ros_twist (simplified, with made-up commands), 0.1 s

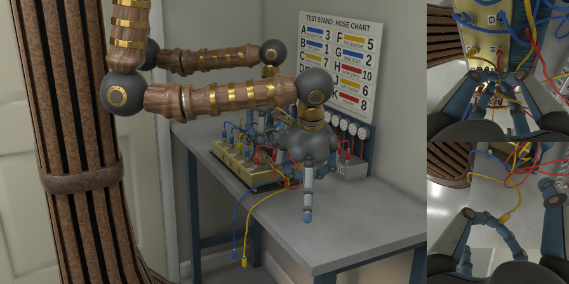R 393 -364 968, 18 30 -94, 86 -51 0, 0, tips 0 -9 162, 116 0 177, 0 9 161, -128 0 172. L 444 -64 947, -9 -1 -100, 71 70 -7, 7, tips 0 13 178, 13 -2 177, -2 -14 179, -14 0 179. Camera -202 -1204 1485, 35 86 -38, 92 -39 -3

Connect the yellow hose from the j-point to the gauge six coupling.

right_twist: {linear: {x: 0.000, y: 0.000, z: 0.000}, angular: {x: 0.00, y: 0.00, z: 0.00}}
right_gripper: {position: 0.000}
right_thumb: {thumb_x: 0.000, thumb_y: 0.000, thumb_z: 0.000}
right_index: {index_x: 0.000, index_y: 0.000, index_z: 0.000}
right_middle: {middle_x: 0.000, middle_y: 0.000, middle_z: 0.000}
right_ring: {ring_x: 0.000, ring_y: 0.000, ring_z: 0.000}
left_twist: {linear: {x: 0.000, y: 0.000, z: 0.000}, angular: {x: 0.00, y: 0.00, z: 0.00}}
left_gripper: {position: 0.000}
left_thumb: {thumb_x: 0.000, thumb_y: 0.000, thumb_z: 0.000}
left_index: {index_x: 0.000, index_y: 0.000, index_z: 0.000}
left_middle: {middle_x: 0.000, middle_y: 0.000, middle_z: 0.000}
left_ring: {ring_x: 0.000, ring_y: 0.000, ring_z: 0.000}
